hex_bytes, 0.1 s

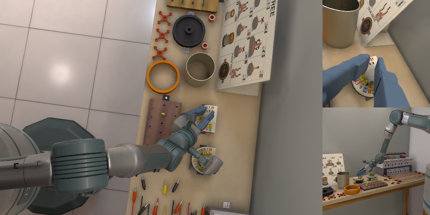R 177 1217 135, 59 59 55, 75 -15 -64, 15. Base. Camera 1301, 1 99 13, 100 -1 0

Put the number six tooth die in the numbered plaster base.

7E57F0810800800800D40800800800
